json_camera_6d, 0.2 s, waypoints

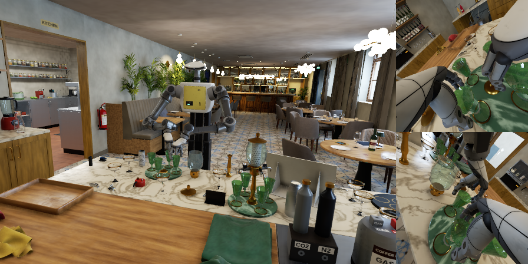R -230 157 1909, -6 98 20, 24 21 -95, 78, tips 11 4 134, 26 98 135, 7 98 135, -11 44 70. L -167 188 1785, -3 98 21, 72 -12 68, 77, tips 11 -4 134, 26 -97 136, 7 -98 135, -11 -45 68. Base. Camera 702, 3 -98 -21
{"right": {"position": [-0.230, 0.157, 1.909], "rotation": [0.968, 0.012, 0.250, 0.242, 0.207, -0.948], "gripper": 0.078, "thumb": [0.011, 0.004, 0.134], "index": [0.026, 0.098, 0.135], "middle": [0.007, 0.098, 0.135], "ring": [-0.011, 0.044, 0.070]}, "left": {"position": [-0.167, 0.188, 1.785], "rotation": [-0.690, -0.171, 0.703, 0.723, -0.121, 0.680], "gripper": 0.077, "thumb": [0.011, -0.004, 0.134], "index": [0.026, -0.097, 0.136], "middle": [0.007, -0.098, 0.135], "ring": [-0.011, -0.045, 0.068]}, "base": [0.000, 0.000, 0.000]}

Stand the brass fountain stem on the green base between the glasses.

{"right": {"position": [-0.230, 0.157, 1.909], "rotation": [0.968, 0.012, 0.250, 0.242, 0.207, -0.948], "gripper": 0.078, "thumb": [0.011, 0.004, 0.134], "index": [0.026, 0.098, 0.135], "middle": [0.007, 0.097, 0.135], "ring": [-0.011, 0.044, 0.070]}, "left": {"position": [-0.167, 0.188, 1.785], "rotation": [-0.690, -0.170, 0.704, 0.723, -0.120, 0.680], "gripper": 0.078, "thumb": [0.011, -0.004, 0.134], "index": [0.026, -0.097, 0.136], "middle": [0.007, -0.098, 0.135], "ring": [-0.011, -0.043, 0.071]}, "base": [0.000, 0.000, 0.000]}
